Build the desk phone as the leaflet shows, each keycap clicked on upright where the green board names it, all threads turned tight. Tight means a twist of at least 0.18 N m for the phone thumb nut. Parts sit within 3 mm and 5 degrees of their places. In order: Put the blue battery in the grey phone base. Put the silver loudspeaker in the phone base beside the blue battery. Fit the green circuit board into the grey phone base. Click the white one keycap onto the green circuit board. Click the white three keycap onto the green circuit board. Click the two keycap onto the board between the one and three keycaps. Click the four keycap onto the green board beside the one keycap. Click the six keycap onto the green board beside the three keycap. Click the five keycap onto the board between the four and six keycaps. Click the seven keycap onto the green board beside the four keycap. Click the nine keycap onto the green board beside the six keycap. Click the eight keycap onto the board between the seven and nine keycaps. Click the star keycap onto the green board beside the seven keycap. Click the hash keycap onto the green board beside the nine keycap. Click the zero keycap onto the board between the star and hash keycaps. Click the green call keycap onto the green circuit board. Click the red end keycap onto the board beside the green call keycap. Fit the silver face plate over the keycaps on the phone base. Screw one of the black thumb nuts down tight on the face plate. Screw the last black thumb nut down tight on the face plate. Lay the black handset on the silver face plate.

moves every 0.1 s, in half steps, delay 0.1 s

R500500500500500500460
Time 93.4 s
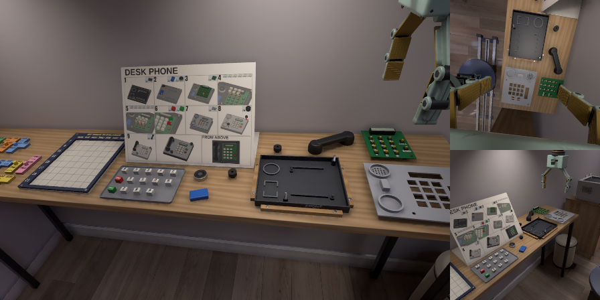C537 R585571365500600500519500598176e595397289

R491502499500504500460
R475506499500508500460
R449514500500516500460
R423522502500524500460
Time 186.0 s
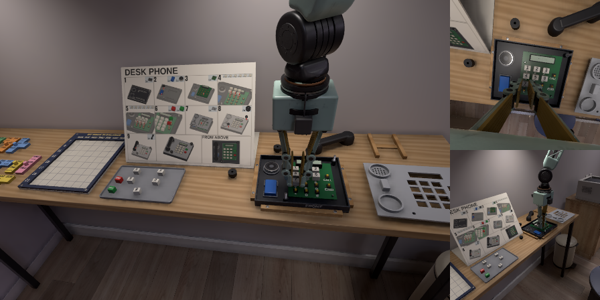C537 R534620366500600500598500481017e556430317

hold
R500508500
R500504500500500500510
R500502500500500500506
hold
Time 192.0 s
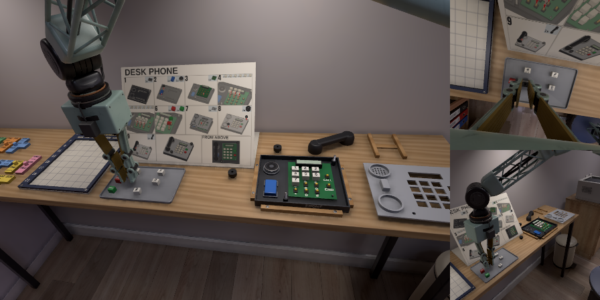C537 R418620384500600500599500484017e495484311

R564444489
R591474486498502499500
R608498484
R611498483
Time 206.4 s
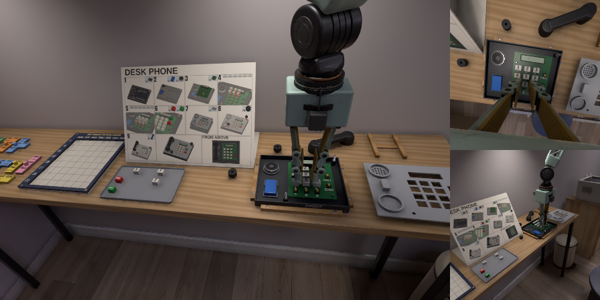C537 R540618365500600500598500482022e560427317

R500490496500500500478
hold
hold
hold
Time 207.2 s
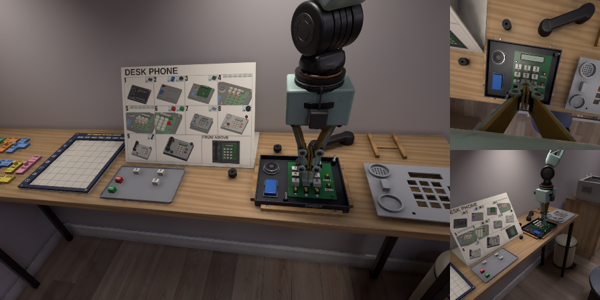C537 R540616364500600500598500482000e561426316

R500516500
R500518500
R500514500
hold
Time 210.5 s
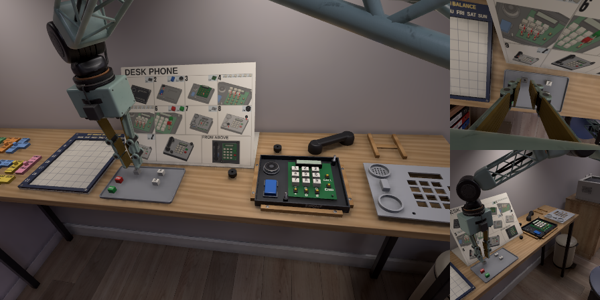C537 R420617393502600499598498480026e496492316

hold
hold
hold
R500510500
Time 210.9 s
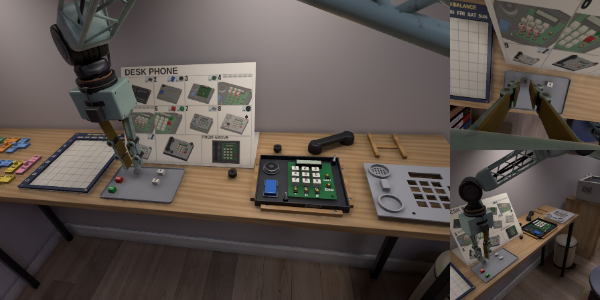C537 R420618394500600500598500480026e497490316

R499518502500496500500
R499526502
R499522502
R499516502
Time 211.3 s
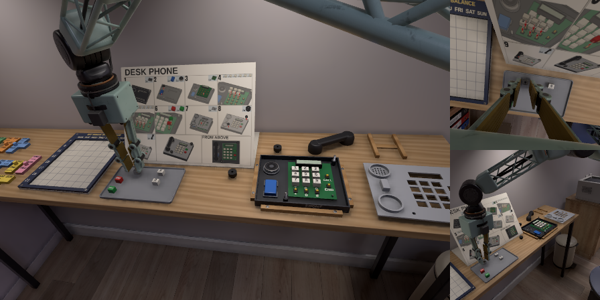C537 R420621394500600500598500482026e497492316

R500512500
hold
R500502500
hold
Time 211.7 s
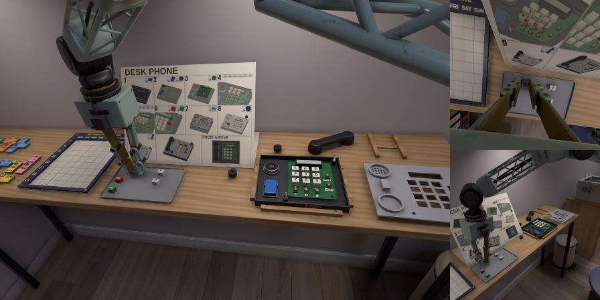C537 R420624394500600500598500482026e496494317

R500500500500498500474
R500500500
R500500500500500500500
hold
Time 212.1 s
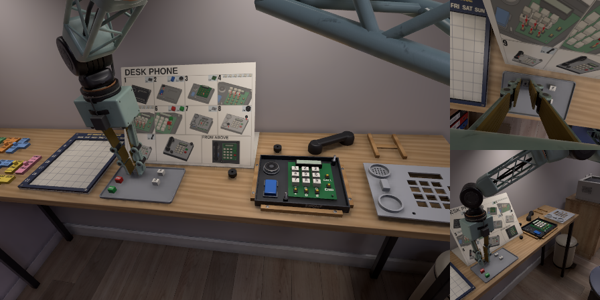C537 R419624394500600500599500483022e496494317

hold
hold
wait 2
R500486500
R503468499
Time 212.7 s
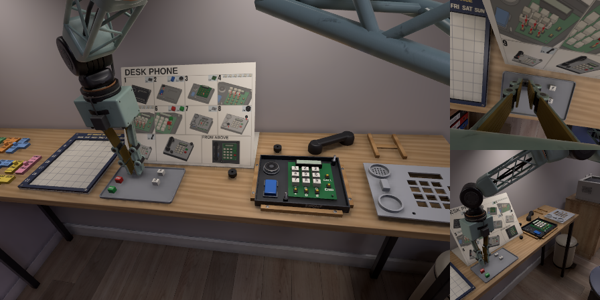C537 R420624394500600500598500483017e496494317

R514438496
R528426491
R559440481
R588474472
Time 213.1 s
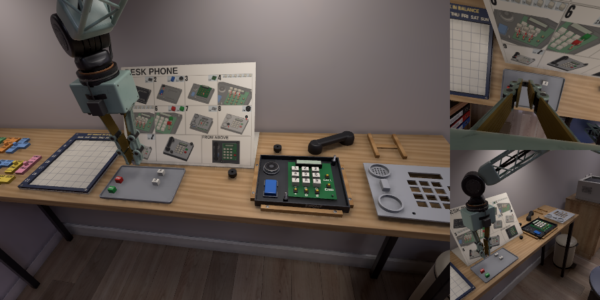C537 R424611393499600501598501483017e499483315

R603496470
R606496469
R606498469
R606498469
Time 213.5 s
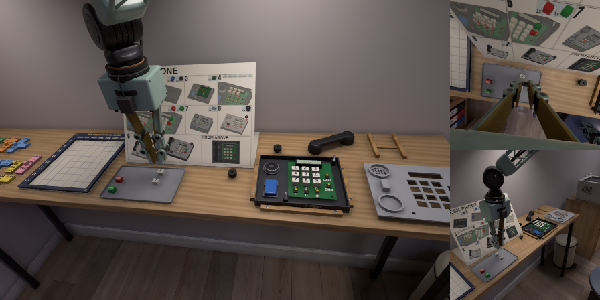C537 R445610386498600502598502483017e510461312

R606498469
R603498470
R603500470
R603500470
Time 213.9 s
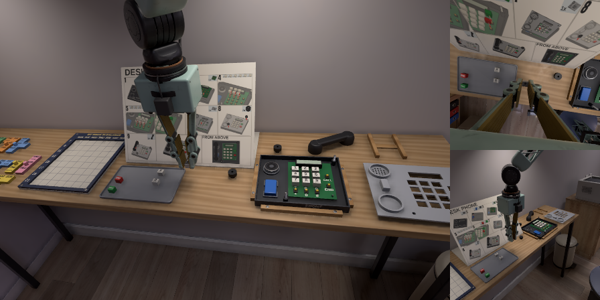C537 R467610380498600501598502483017e521447311

R603500470498502496500
R603500470
R603500470
R603498470
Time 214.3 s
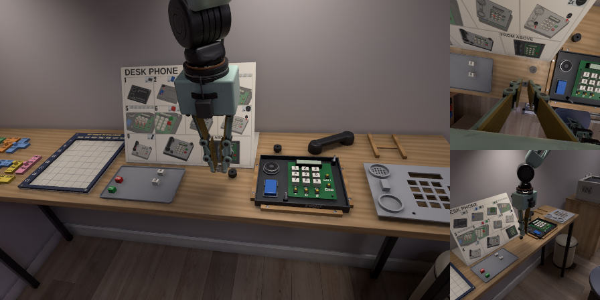C537 R489610373498600501598502482017e532436310

R603500470
R603500470
R603500470
R602500471
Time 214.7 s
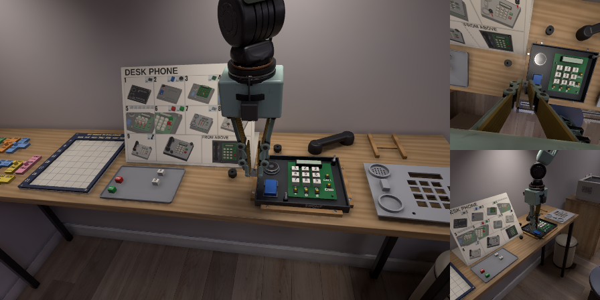C537 R510610366498600501598502482017e544428309

R600504470
R591512474
R561520482
R530526492
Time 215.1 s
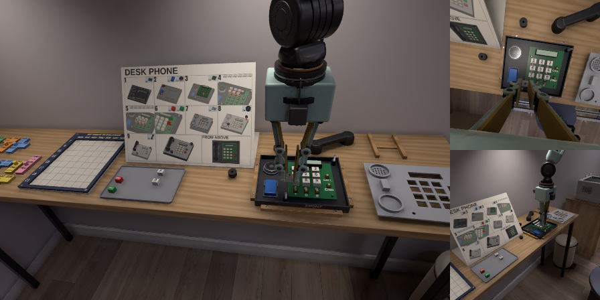C537 R530611360498600501598502482017e555422310

R510520499
R502508501
hold
hold
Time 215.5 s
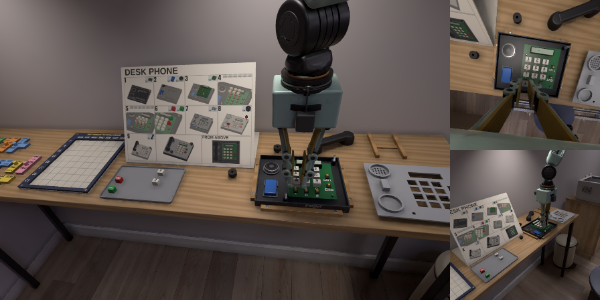C537 R533614360500600500598500482017e556424312

R499510502
R501520503500502500500
R501520503
R499514502
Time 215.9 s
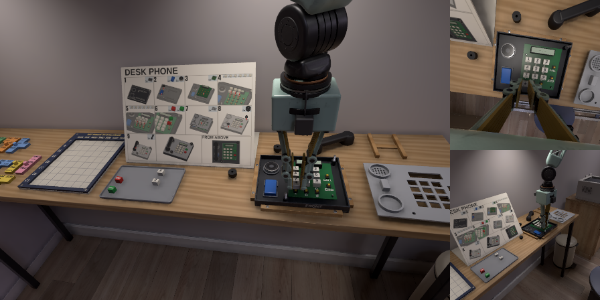C537 R533617360500600500598500481017e555426313

R500508500
R500510500
R500510500
R500512500
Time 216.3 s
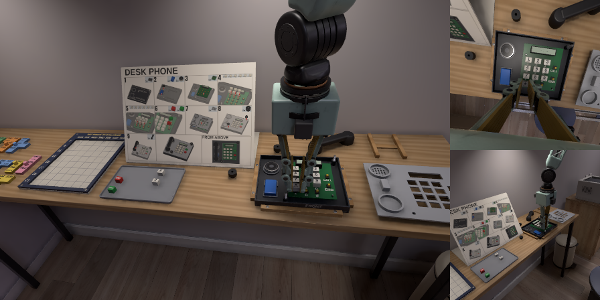C537 R533619360500600500598500481017e555427314

R500514500
R500514500
hold
hold
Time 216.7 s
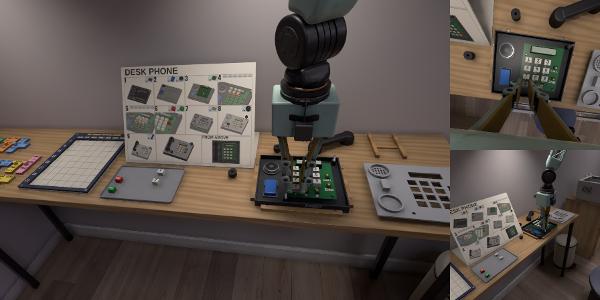C537 R533620360500600500598500481017e554428315

R500508500
R500504500500500500510
R500502500500500500506
hold
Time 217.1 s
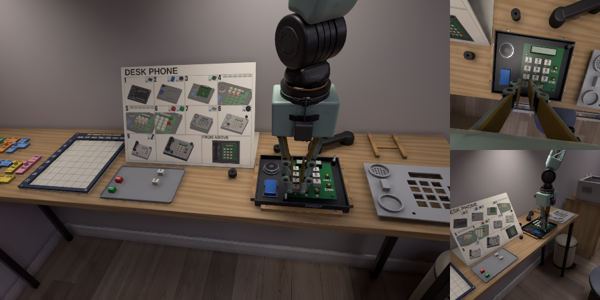C537 R533620360500600500598500481017e554428315

hold
R500498500
R500484500
R495468501500500500503
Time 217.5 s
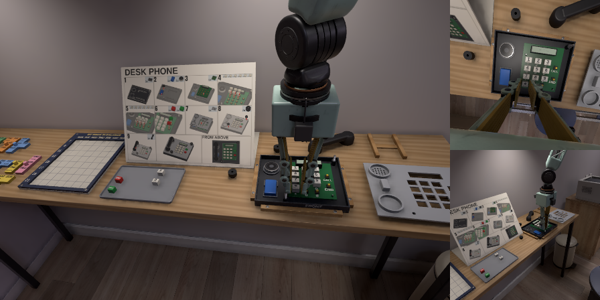C537 R533620360500600500598500481023e554428315

R472452509
R442450520
R415466527498502499500
R399490531
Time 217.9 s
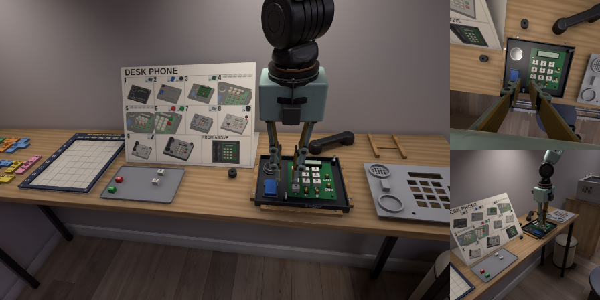C537 R525610363500600501598500481026e554424310

R392504535500502500500
R389502535
R390500534501502503500
R392502535
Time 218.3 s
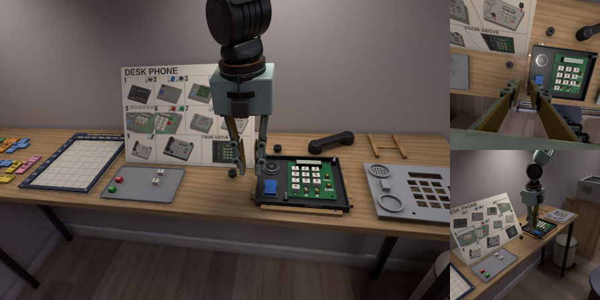C537 R503609370501600500598499479026e542430310

R392504535502502504500
R392502535502502504500
R392502535502502504500
R392502535502502504500
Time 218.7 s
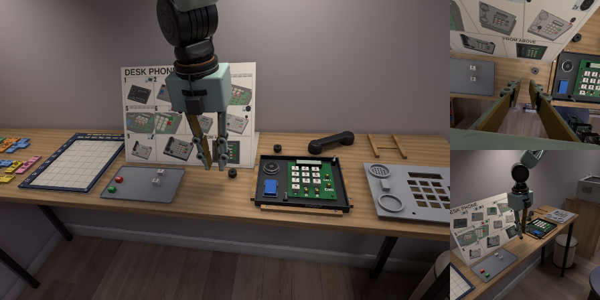C537 R480609377502600499597498477026e530440311

R392502535502502504500
R390502534502502504500
R392504535
R395506534502502504500
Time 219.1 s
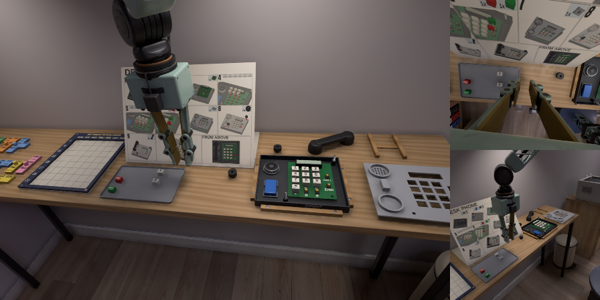C537 R458609384502600499597498476026e518452313

R409524530
R426542524
R455546513
R483534506
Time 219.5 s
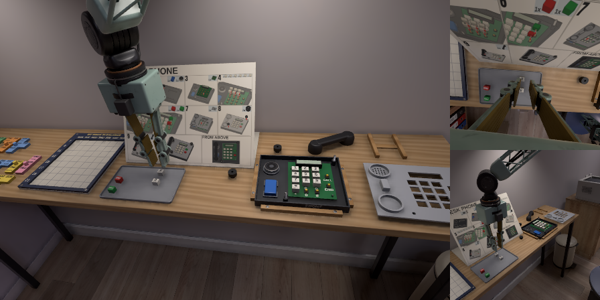C537 R440615389502600498597497475026e508469315

R499518502
hold
R500502500502502504500
hold
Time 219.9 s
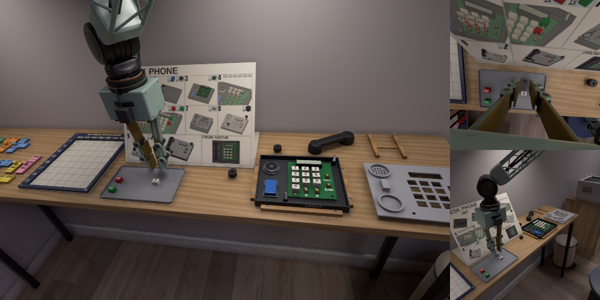C537 R439618390501600499597499475026e506472316

hold
hold
R499510502
R499518502500502500500
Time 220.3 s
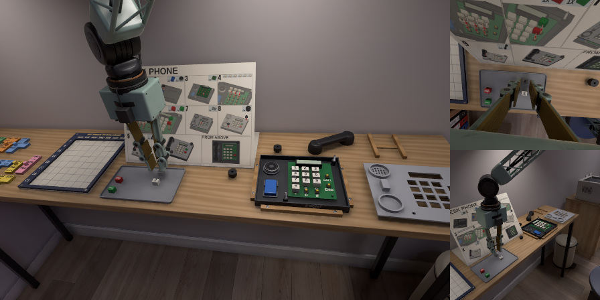C537 R439618390500600500597500474026e507471315

R501524503
R501520503500502500500
R500516500
R500512500
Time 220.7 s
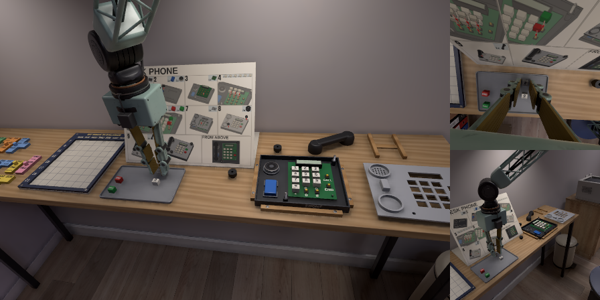C537 R439622390500600500596500473026e506474317

R500506500
R500502500
R500500500500500500474
hold
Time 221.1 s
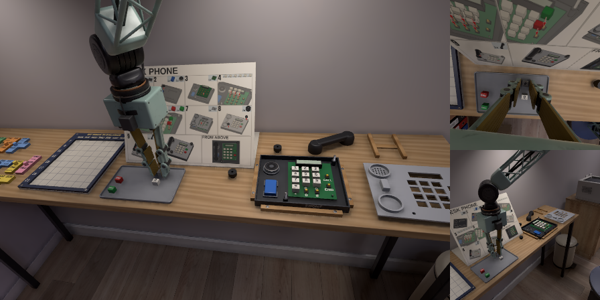C537 R439624390500600500596500473026e506475317

R500500500
hold
hold
hold
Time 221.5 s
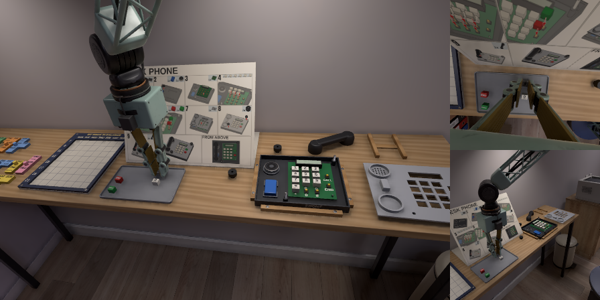C537 R439624390500600500596500473017e506475317

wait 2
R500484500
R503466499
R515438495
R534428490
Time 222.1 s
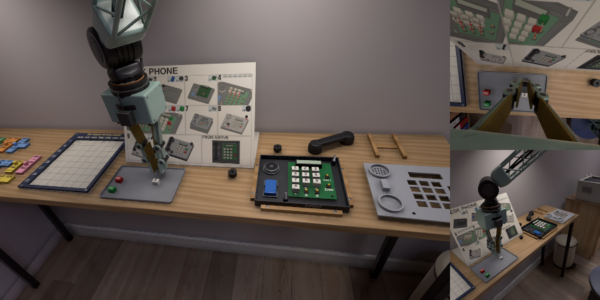C537 R440619390500600500596500473017e506473316

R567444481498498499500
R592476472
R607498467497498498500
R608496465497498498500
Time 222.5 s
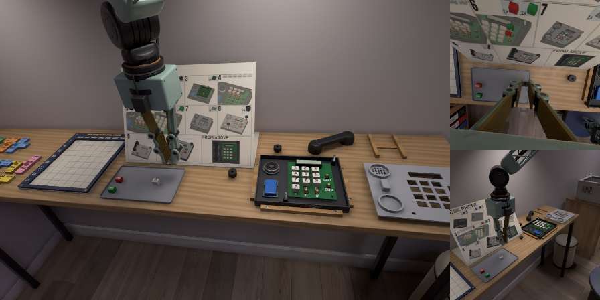C537 R454610386499600501597501474018e515456313

R607498467498498496500
R607500467498498496500
R607500467496496495500
R607500467
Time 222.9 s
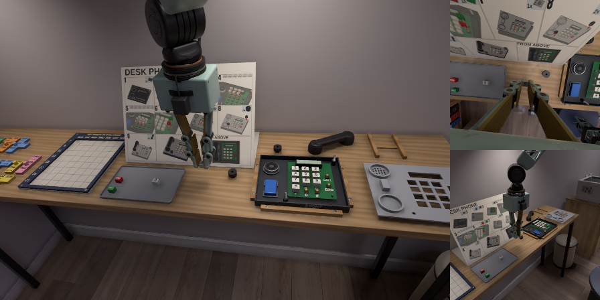C537 R477610378498600501597502476017e527442311

R607500467498498496500
R607500467498498496500
R609498468
R609500468498498496500
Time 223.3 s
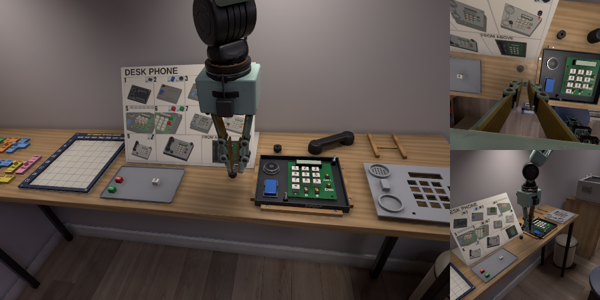C537 R499610371498600501597502478017e538433310

R607500467498496496500
R606500469
R607502467
R607500467498498496500
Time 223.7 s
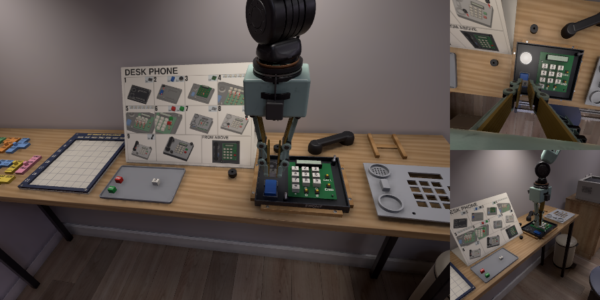C537 R522610365498600501598502479017e551425310

R604504468
R595510472499498495500
R564520481
R533526491
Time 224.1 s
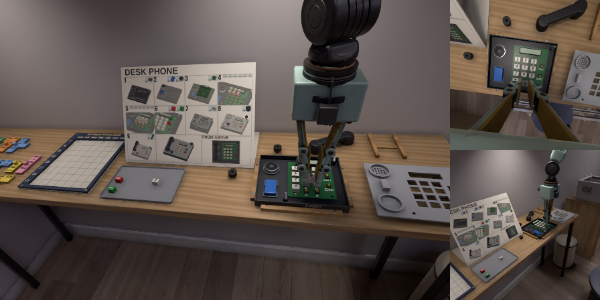C537 R543611358498600501598502481017e563420310

R511522497
hold
hold
hold
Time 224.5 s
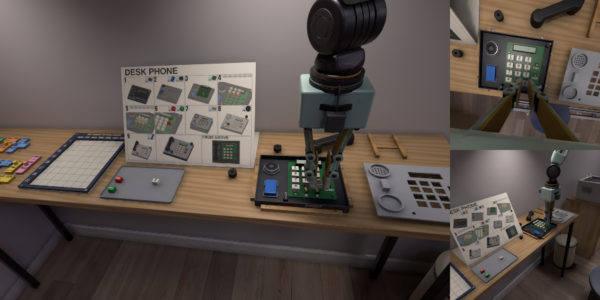C537 R545614357500600500598500481017e563422313

R499512502
R501522503
R501524503
R501516498
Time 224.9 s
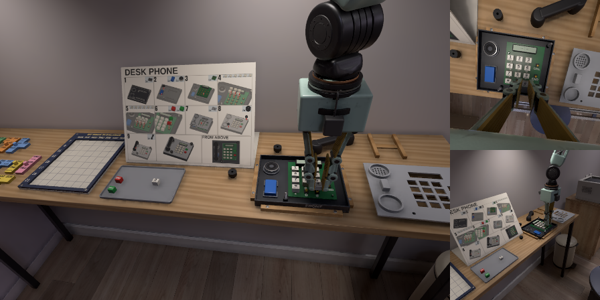C537 R545617358501600500598499481017e563424314

R501510498
R500512500
R499514502
R499516502
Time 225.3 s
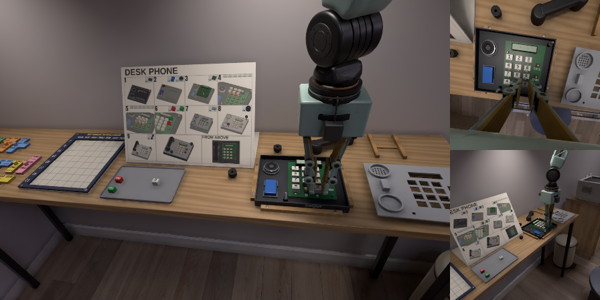C537 R545619358500600500598500481017e562426316

R499516502
hold
hold
R499522502
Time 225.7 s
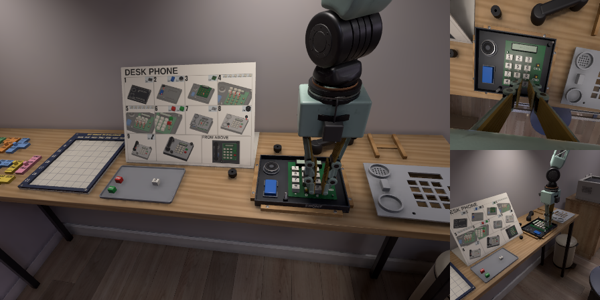C537 R545619358501600500598500481017e562426316

R499526502
hold
hold
hold
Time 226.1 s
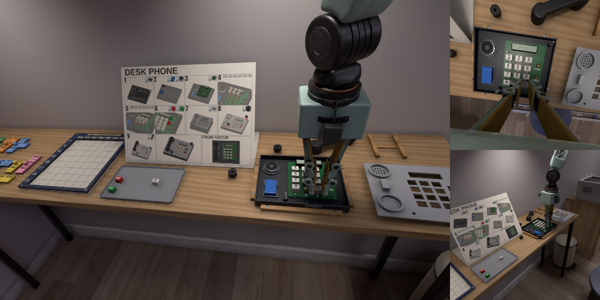C537 R545620358501600500598499481017e562427317

R500510500
R500504500499500502510
R500502500499500502506
hold
hold
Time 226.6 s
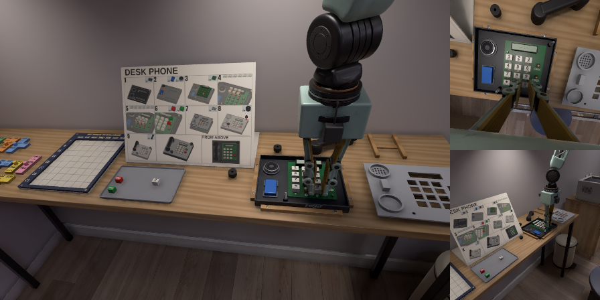C537 R545620358500600500598500481023e562426317

R500498500
R500484500
R495468501
R473450507
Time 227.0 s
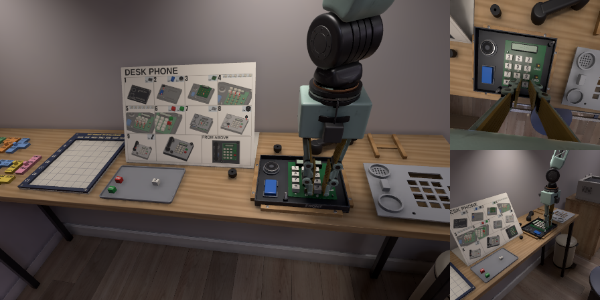C537 R545620358500600500598500481023e562426316

R445444512500500500503
R417462516
R397486522
R389504524498502499500
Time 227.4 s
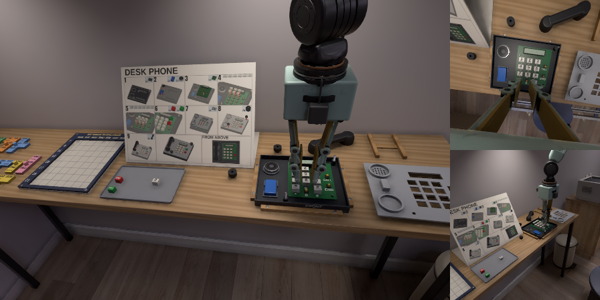C537 R535609360500600501598501481026e559421309

R389502524
R390500522
R389502524
R387502523501502503500
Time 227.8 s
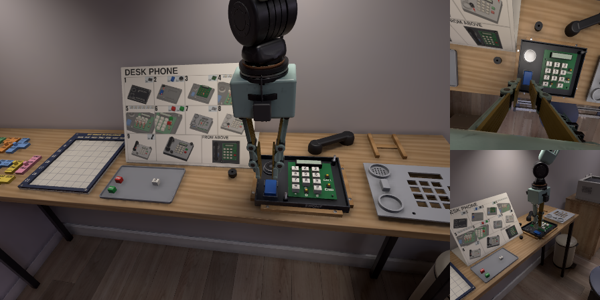C537 R512609365502600499598498480026e545427309

R389502524
R389502524502502504500
R389502524
R390502522
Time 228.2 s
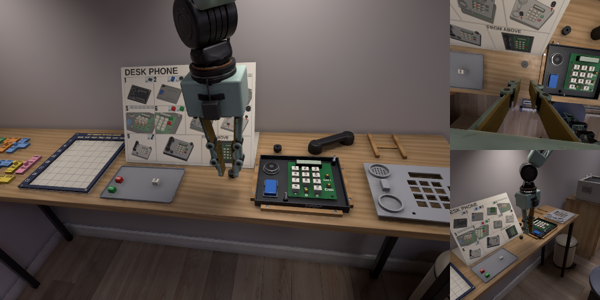C537 R489609370502600499598498479026e532435309

R389502524
R389504524501502505500
R389502524
R390502522502502504500
